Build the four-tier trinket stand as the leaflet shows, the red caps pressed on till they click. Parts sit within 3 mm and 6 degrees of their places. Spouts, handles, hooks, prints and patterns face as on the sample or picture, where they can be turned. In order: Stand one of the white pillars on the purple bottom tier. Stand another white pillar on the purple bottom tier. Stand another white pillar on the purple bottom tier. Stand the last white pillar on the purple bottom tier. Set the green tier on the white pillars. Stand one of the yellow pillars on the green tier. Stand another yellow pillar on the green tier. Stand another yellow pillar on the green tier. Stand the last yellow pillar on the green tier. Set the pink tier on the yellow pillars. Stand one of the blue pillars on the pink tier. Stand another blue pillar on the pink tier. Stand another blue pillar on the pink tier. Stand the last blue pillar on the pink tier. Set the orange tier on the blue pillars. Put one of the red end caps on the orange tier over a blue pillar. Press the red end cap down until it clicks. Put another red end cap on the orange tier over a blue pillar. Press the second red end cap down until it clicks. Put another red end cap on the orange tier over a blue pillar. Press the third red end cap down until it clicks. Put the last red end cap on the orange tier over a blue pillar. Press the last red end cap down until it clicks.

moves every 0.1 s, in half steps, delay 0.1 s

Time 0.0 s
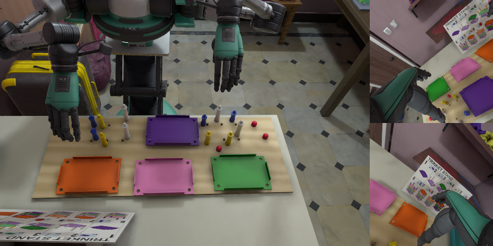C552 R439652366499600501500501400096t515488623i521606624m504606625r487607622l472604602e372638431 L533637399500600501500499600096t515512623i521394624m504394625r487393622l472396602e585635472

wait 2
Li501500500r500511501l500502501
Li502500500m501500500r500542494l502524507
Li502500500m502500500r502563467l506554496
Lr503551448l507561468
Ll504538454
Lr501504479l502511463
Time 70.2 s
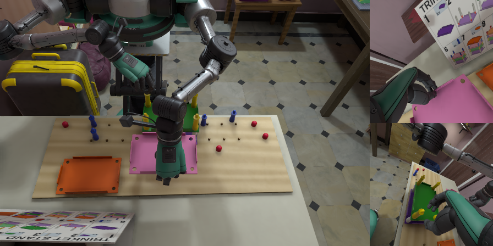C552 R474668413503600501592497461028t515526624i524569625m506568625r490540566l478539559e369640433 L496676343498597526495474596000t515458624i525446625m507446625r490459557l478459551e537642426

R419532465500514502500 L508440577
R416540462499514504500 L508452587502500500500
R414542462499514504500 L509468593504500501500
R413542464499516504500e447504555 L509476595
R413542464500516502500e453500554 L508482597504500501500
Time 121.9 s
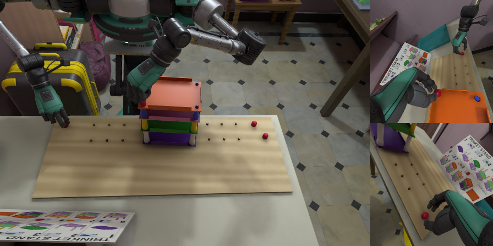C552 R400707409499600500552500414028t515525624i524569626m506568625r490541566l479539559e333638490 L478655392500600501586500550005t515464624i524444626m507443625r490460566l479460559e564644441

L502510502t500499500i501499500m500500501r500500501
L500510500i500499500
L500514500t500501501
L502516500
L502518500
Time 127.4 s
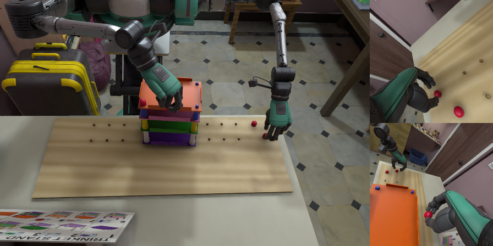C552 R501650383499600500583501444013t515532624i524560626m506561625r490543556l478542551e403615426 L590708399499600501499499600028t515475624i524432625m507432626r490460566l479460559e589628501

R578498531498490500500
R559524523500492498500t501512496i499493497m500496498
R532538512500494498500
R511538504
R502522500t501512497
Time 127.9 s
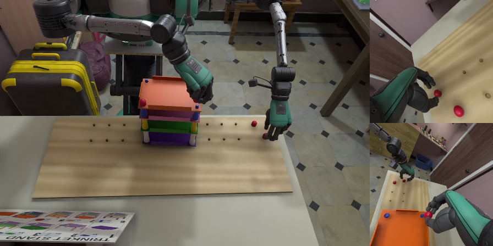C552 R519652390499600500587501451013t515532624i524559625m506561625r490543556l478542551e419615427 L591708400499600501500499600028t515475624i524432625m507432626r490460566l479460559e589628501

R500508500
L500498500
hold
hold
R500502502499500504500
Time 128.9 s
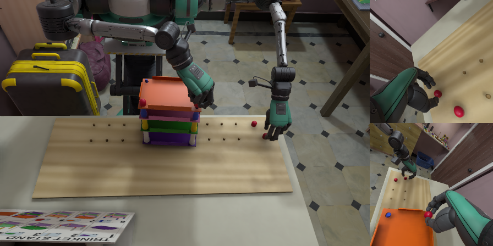C552 R520657390496600499587503452013t514532624i524559625m506561624r490543556l478542551e420616427 L591708400499600501500499600028t515475624i524432625m507432626r490460566l479460559e589628501

R500510500
R500510502
R498510502
R498510500
R500500500
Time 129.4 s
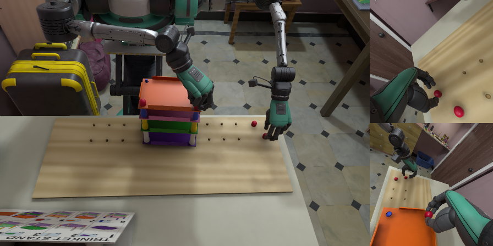C552 R520659390496600499587503451013t514532624i524559625m506561624r490543556l478542551e420617426 L590708400499600501500499600028t515475624i524432625m507432626r490460566l479460559e589628501

R500498500
hold
hold
hold
hold
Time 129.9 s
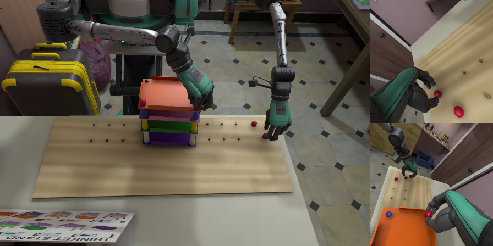C552 R520659390496600499587503451013t514532624i524559625m506561624r490543556l478542551e420617426 L590708400499600501500499600028t515475624i524432625m507432626r490460566l479460559e589628501

R500500500t502511497
Rt501505499i499497500m500498500
R500498500t500499500i500501500m500501500
Rm500501500
Rt500498500i500502500m500502500
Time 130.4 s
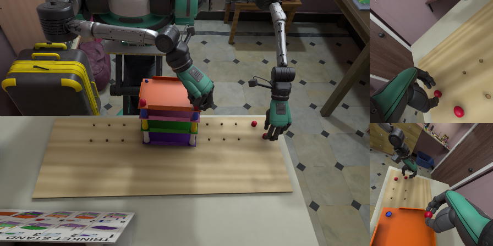C552 R520659390496600499587503451015t514531624i524560626m506562625r490543556l478542551e420617426 L590708400499600501500499600028t515475624i524432625m507432626r490460566l479460559e589628501

Rt500498500i500502500m500502500
Rt500496500i500504500m500504500
Ri500505500m500504500r500498504l500498504
Rt501497500r500499504l500499503
Rt501499500i500503500r500498507l501498506
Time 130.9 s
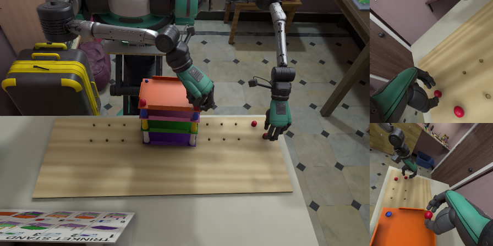C552 R520659390496600499587503452024t514527624i524565625m506567625r490542558l478541553e420617426 L590708400499600501500499600028t515475624i524432625m507432626r490460566l479460559e589628501

Rm501500501r500500504l501500503
Rr500500504l500500503
Rr500500502l500500502
Rr500500502
hold
Rr500500501l501500501
Rr500499501
R498492500500498498500
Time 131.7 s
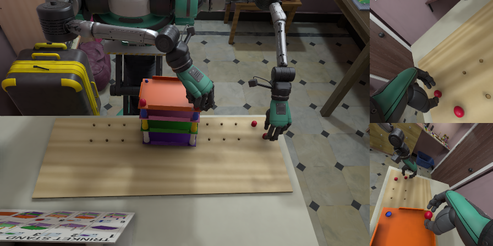C552 R520659390496600499587503451026t515526624i524567625m507567626r490541565l478540559e420617426 L590708400499600501500499600028t515475624i524432625m507432626r490460566l479460559e589628501

R496484499t500502500i500499500m500498500r500499501l500499501
R496478499501498496500t500505500i500495500m500494500
R496476499t500505500
R496484501t500505500i500495500m500494500
R498494502500500498500t500505500i500495500m500494500
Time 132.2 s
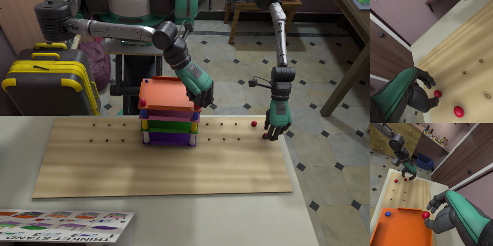C552 R520655390498600500588501453018t515530624i524564625m507562626r490540566l478539560e419617426 L590708399499600501500499600028t515475624i524432625m507432626r490460566l479460559e589628501

R500498500t500504500i500495500
Rt500505500i500495500
Rt500503499i499498499m500497499
R502504500t500502500i500498500m500499500
R502508498t500504499i499498500m500498499r500500499l501500499
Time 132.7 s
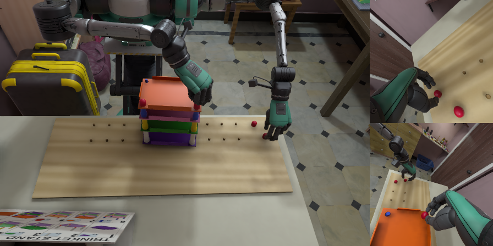C552 R519654390499600500588501453005t515537624i524557625m507556626r490540566l478539560e418616426 L590708399499600501500499600028t515475624i524432625m507432626r490460566l479460559e589628501

R500510498t500499500i500501500m500501500r500501500l501500500
R500510500t500500501i500499500
R500510500
R500510500i500499500
R500512502498498500500t500500499
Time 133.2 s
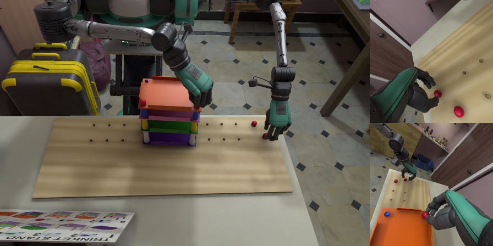C552 R520656389499600500588501453004t515537625i524556625m507556625r490541566l479539560e418617426 L590708399499600501500499600028t515475624i524432625m507432626r490460566l479460559e589628501

R500516502
R500520500
R500522500t501501500
R498526500m500499500
R498530500t501506499i500498500m500497499r500500498l500501498
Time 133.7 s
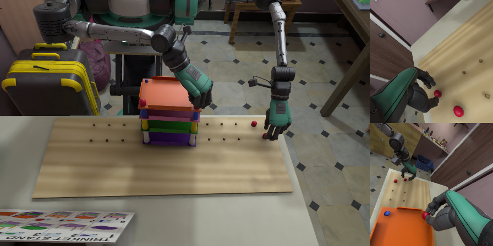C552 R520657389500600498588499453004t514537624i524555625m506556625r490541566l479539560e418618426 L590708400499600501500499600028t515475624i524432625m507432626r490460566l479460559e589628501

R500534500t501508498i499497499m500496498r500500497l501500497
R500538500t501507498l501500497
R500540500t501506498r500500497l501500497
Rr500500497
Rt502507498l500500498
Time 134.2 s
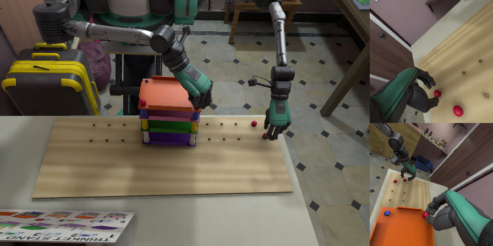C552 R520657389501600498588498453004t514538624i524556625m506557625r490540562l479539556e418618426 L590708400499600501500499600028t515475624i524432625m507432626r490460566l479460559e589628501

Rt502510497i499495498m500494498r500500497l500500498
Rt502511497l500500498
R500524502r500501497l500501498 L502508498
R500506502t502512497l500501498 L502516500t500499500i500501500m500502500
R498484500503502505500r500501498 L502524500t500495500i500505500m500506500
R492462499502506502500t502510496m499493497 L500526500500498502500
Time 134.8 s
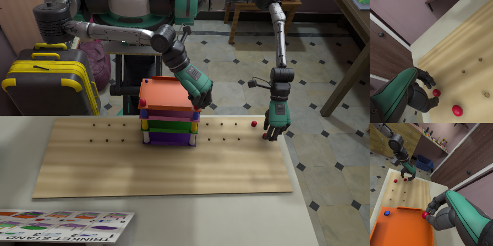C552 R520657389500600499588500453002t514540623i524556625m507557625r490541558l479540552e418618426 L590710400499600501500499600027t515474624i524432625m507433626r490460566l479460559e589628501

R469452490500510500500t501501499i499499500m499500499 L500518502t500495500i500505500m500506500
R441456479500514500500t500486502i501512502m500512501r500499503l500499503 Lt500496500i500505500m500506500
R416470468500518500500t500475503i501520502m500522502r500499506 Lt500496500i500505500m500506500
R401486461500520500500t500473502i501522501m500518501l500499507 Lt500501500i500505500m500501499
R396498458500522500500i500516499m500515500 Lt500496499i500501499m500503498
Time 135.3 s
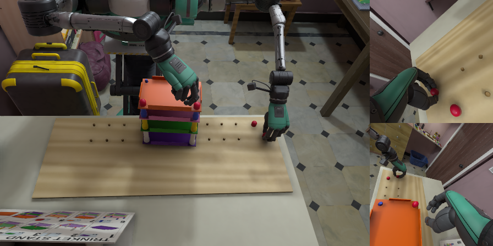C552 R506647384499600499582500443026t515527625i524568626m506569625r490540561l478539555e410613426 L590713400498600501499499600015t515470625i524440626m507441627r490460566l479460559e589629500

R397498461500522500500r500500502 Lt501490497i499502498m499504497r500500498l500500499
R397498461500522500500i500503500r500500502 L500488500500502500500t502485496i499504498m499506498r500500497l500500497
R397498461502522500500r500500502 L500470500500504500500t501485496i499506499m499507498
R395498460502522500500r500500502e434498516 L491446502500510498500t501487496r500500497
R397498461500520502500e437498519 L483428505500518498500i499507498m500507497r500500497l501499498
